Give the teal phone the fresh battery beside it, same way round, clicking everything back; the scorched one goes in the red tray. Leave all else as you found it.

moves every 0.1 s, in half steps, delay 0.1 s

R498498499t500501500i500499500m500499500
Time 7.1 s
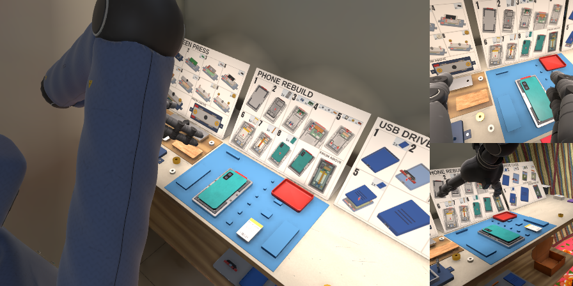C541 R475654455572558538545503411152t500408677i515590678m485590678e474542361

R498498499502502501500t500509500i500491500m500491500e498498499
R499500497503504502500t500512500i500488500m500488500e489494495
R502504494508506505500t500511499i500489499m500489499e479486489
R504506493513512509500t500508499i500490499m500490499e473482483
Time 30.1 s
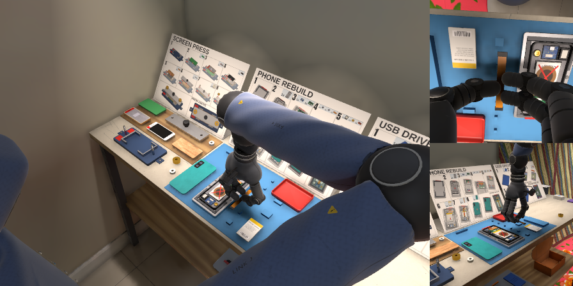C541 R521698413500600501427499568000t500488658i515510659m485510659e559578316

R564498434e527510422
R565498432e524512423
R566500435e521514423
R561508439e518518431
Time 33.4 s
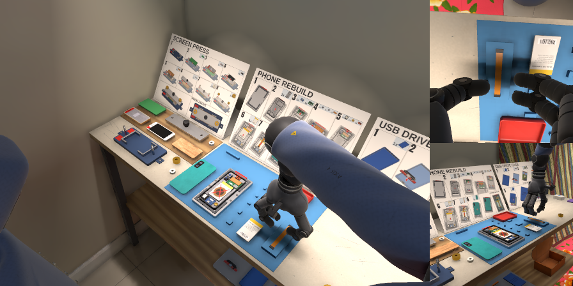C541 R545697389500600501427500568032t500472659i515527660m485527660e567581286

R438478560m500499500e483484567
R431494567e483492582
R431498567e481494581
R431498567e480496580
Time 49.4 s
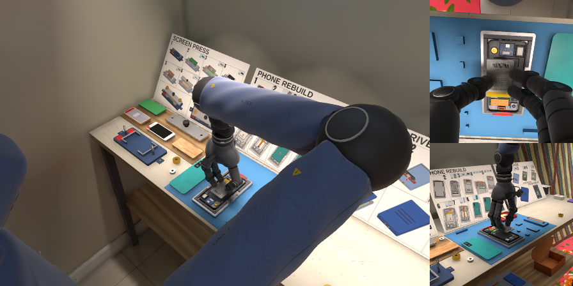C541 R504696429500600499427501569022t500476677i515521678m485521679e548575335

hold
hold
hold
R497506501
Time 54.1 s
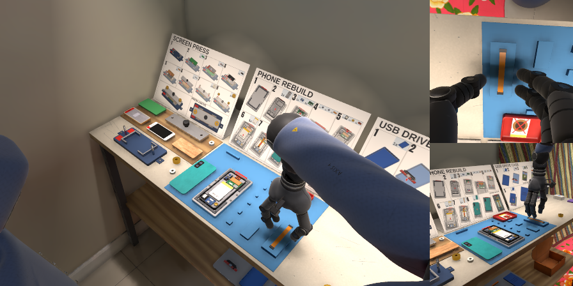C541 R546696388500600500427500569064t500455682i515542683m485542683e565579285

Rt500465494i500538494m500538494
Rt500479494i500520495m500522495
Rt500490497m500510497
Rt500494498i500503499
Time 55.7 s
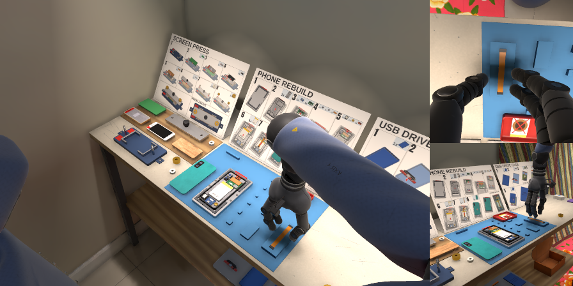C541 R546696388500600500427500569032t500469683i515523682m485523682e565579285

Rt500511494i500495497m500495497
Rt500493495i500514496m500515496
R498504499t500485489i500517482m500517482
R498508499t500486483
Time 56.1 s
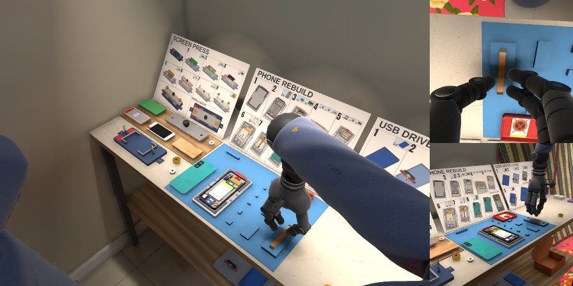C541 R546696388500600500427500569032t500472675i515526674m485527674e565579285

R497510501t500492483i500507486m500506486
R496510500t500501489i500496495m500496495
R496512500t500503496i500489499m500489499
R497510501t500504499i500488500m500488500
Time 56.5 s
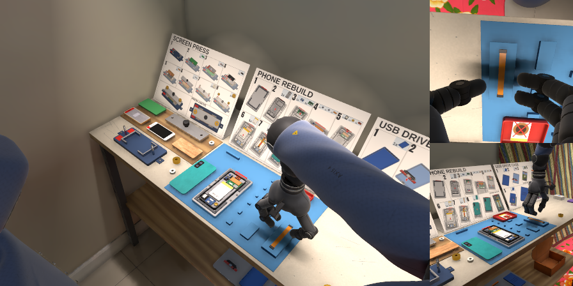C541 R546699388500600500427500569040t500468659i515530660m485530660e566580286

R497510501t500506501i500494500m500495500
R497510501t500509501i500495500m500495500
R498510499t500501499i500498499m500498499
R498508499t500506496i500492497m500492497
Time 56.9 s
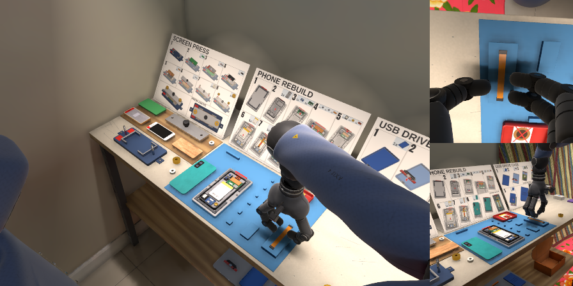C541 R546702388500600500427500569022t500475659i515520660m485520660e567582286

R496508500t500504500i500498500m500498500e503504499
R496510500
R497510501t500503502
R497510501t500505497i500496498m500496498
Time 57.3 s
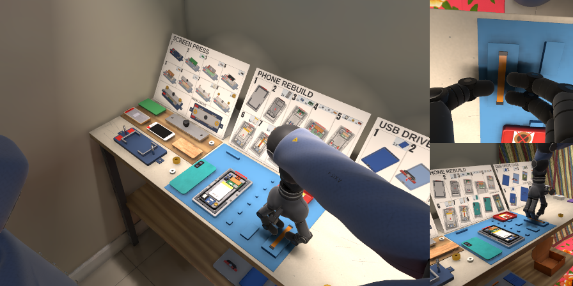C541 R546705387500600500427500569016t500479659i515517660m485517660e567583287

R497510501t500502500i500501500m500501500
R498510499
R498508499
R497508501
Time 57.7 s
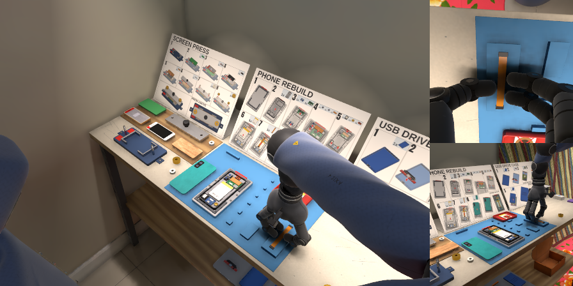C541 R546707387500600500427500569014t500481658i515517659m485517659e568584288

hold
hold
hold
Rt500504500i500496500m500496500
Rt500505500
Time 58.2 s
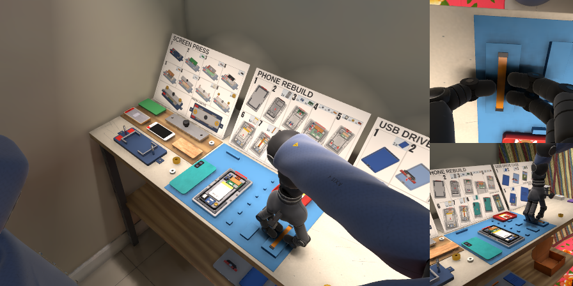C541 R546708388500600500427500569015t500481659i515518660m485518660e569585288

Ri500495500m500495500
Rt500504500i500495500m500495500
Rt500503500i500496500m500495500
Rt500499500i500501500m500500501
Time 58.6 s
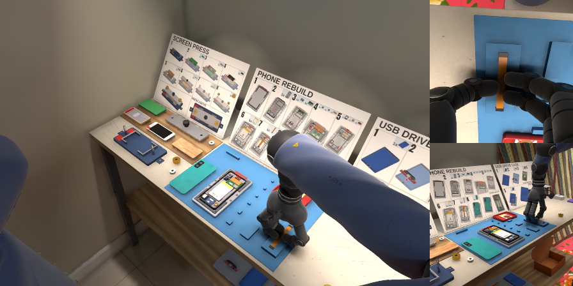C541 R546708388500600500427500569004t500486659i515513660m485513660e569585288

Rt500500498i500500499m500499499
Rt500501498i500499499m500499498
hold
R498494499t500502500i500498500m500498500
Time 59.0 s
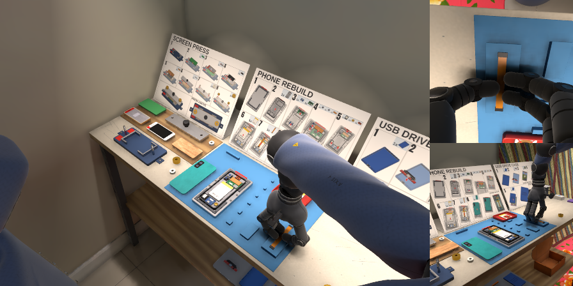C541 R546708388500600500427500569003t500486657i515512659m485512659e569585288

R498490499
R497484501m500499500
R496480502t500502499i500498499m500498499
R494466506
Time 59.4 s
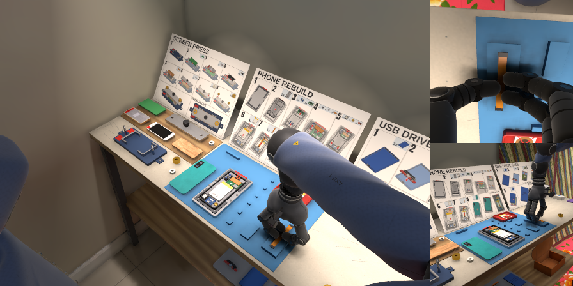C541 R546706388500600500427500569001t500487658i515511659m485511659e568584287

R485456512e486476503
R461462534e482474531
R441474557e481480562
R431488570e482488579
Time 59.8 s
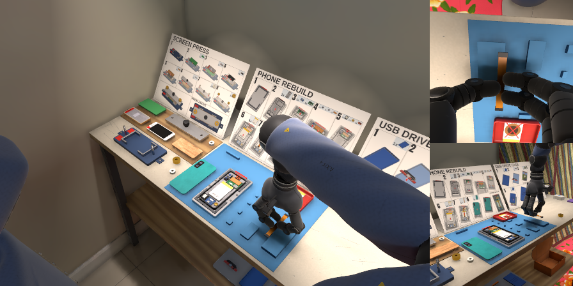C541 R541699393500600500427500569001t500487658i515511659m485511659e565579290

R427496569e483494582
R428498568e481498581
R427498569e477498580
R427498569e475500579
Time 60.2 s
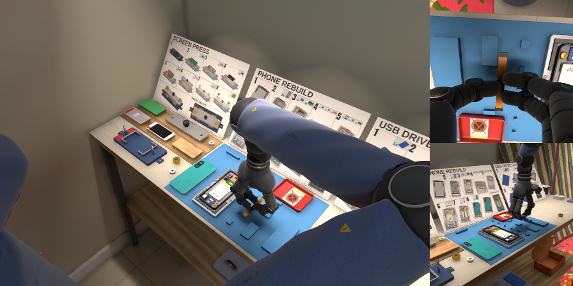C541 R524698410500600499427501569001t500487658i515511659m485511659e558576314

R427498569e472502580
R428500570e471504579
R432504565e471508574
R448514547e482514557
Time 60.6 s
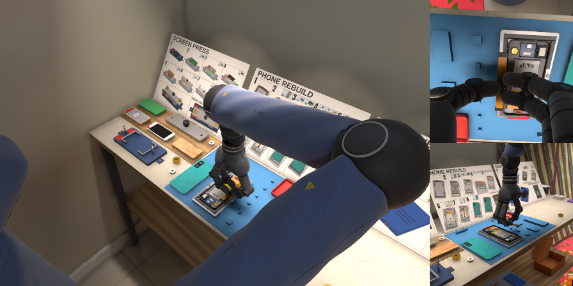C541 R510698424500600499427501569001t500487658i515511659m485511659e552575328

R467522529
R485516512
hold
R497496501
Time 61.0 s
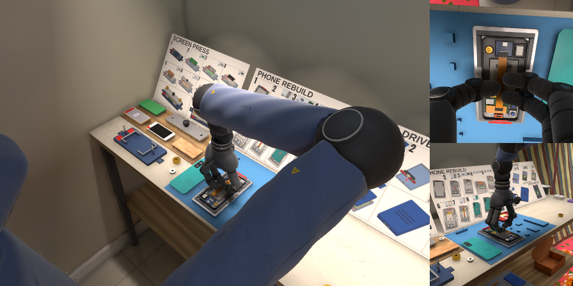C541 R505702430500600499427501569001t500487658i515511659m485511659e549578338

hold
R497498501
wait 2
R500498500
hold
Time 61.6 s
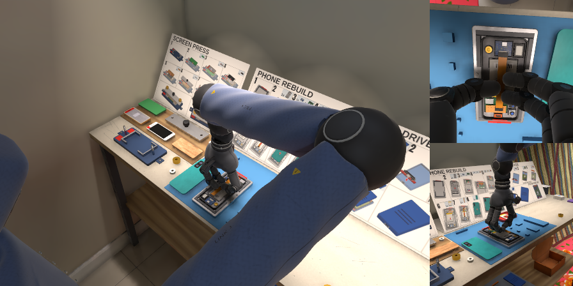C541 R504702430500600500427500569001t500487658i515511659m485511659e549578338

hold
hold
R496510500500498500500
R496520500500496500500
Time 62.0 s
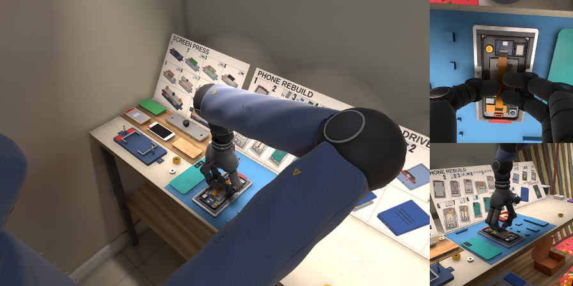C541 R505702430500600500427500568001t500487658i515511659m485511659e549578338

R496518500
R496510500
R497506501
R497504501
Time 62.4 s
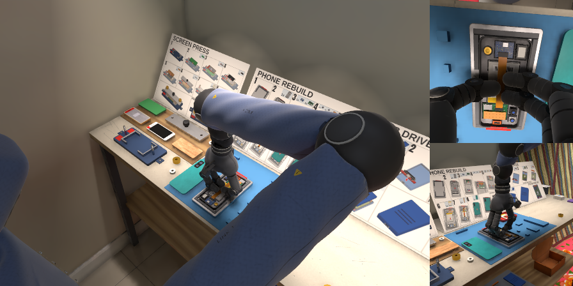C541 R504706430500600500426500567001t500487658i515511659m485511659e550580339

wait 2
Ri500499500m500499500
Rt500499500i500501500m500501500
Rt500497501i500503501m500503501
Ri500504501m500504501
Rt500496502i500504502m500505502
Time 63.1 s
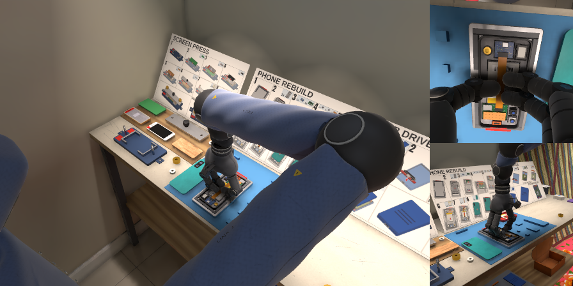C541 R504706430500600500426500567002t500487657i515511659m485511659e550581339

Ri500504502
Rt500497502i500504502m500504502
R498496499m500504502
R498492499
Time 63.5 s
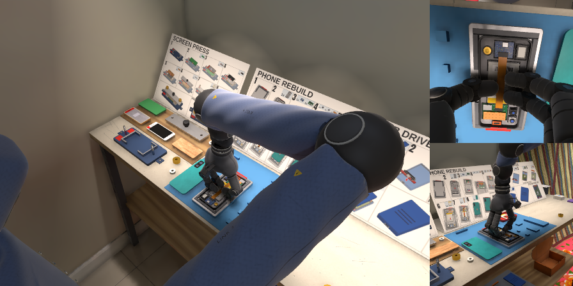C541 R504706430500600500426500567009t500483659i515515660m485515660e550581339

R497490501
R497490501t500501500i500499500m500499500
Ri500499499m500498499
Rt500501499
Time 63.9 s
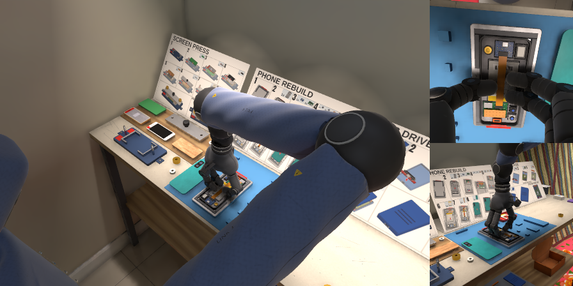C541 R504705430500600500426500567011t500483659i515516661m485516661e550580339

hold
Ri500499500
Rt500504500i500495500m500495500
R498500499501502498500
R498500499501504498500t500504500i500495500m500495500
R498498499500502500500t500504500i500495500m500495500
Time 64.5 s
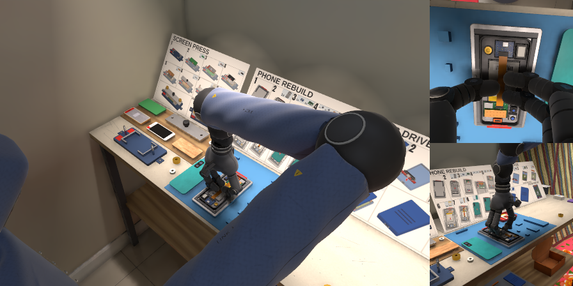C541 R504705430500600500427500568002t500487659i515511660m485511660e550580339

R497500501t500504500i500496500m500496500
R497504501t500501500i500499500m500499500
R497506501t500501499i500498499m500498499
R498506499t500501499
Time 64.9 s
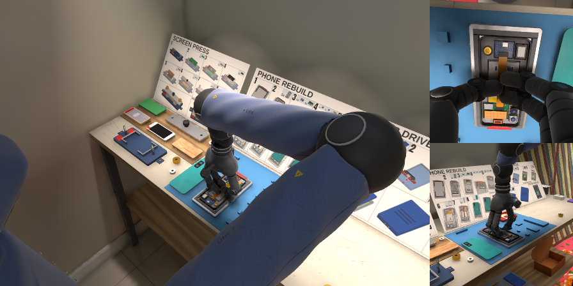C541 R504706430500600500427500568000t500490658i515508660m485507660e551581339

R500508500
R500510500e502504504
R498514499e501506506
R498516499
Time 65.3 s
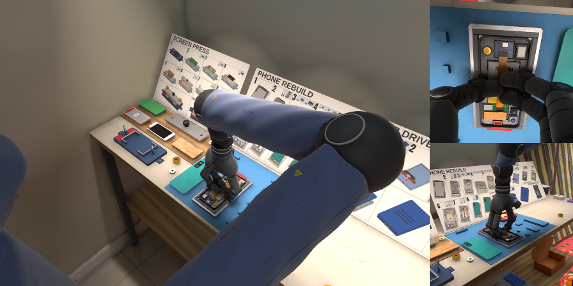C541 R504706430500600500427500568000t500491657i515507659m485507659e551581339

R500518500
hold
hold
R500502500t500500501i500500501m500500501
R500486500t500496502i500505502m500505502
